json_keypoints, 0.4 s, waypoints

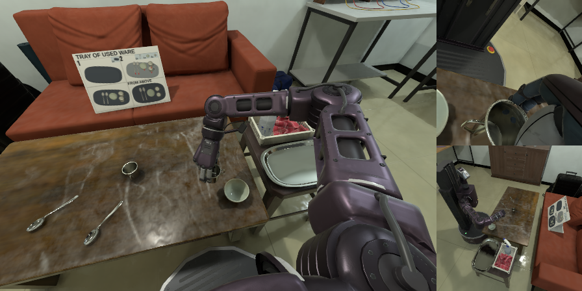R 385 -125 121, 0 0 -100, -71 70 0, 42, tips 14 12 104, 20 67 105, 5 66 105, -9 36 47, -18 35 43. Base. Head -24 49. Camera 122 -33 566, 60 -27 -75, -41 -91 0
{"arm": {"points": [384.9, -125.8, 241.2, 406.9, -147.3, 121.2, 363.0, -103.7, 121.3], "thumb": [13.6, 12.2, 104.4], "index": [19.9, 67.5, 105.5], "middle": [5.1, 65.9, 105.2], "ring": [-8.8, 36.3, 47.1], "little": [-18.4, 35.5, 43.0]}, "base": [0.0, 0.0, 0.000], "head": [-0.420, 0.851]}

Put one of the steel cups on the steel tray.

{"arm": {"points": [385.0, -125.9, 241.3, 401.8, -142.1, 121.3, 368.3, -109.0, 121.3], "thumb": [14.8, 25.0, 102.4], "index": [19.1, 60.3, 105.2], "middle": [5.1, 60.1, 104.1], "ring": [-8.9, 36.6, 46.9], "little": [-17.9, 35.0, 43.1]}, "base": [-29.0, -126.8, 0.017]}
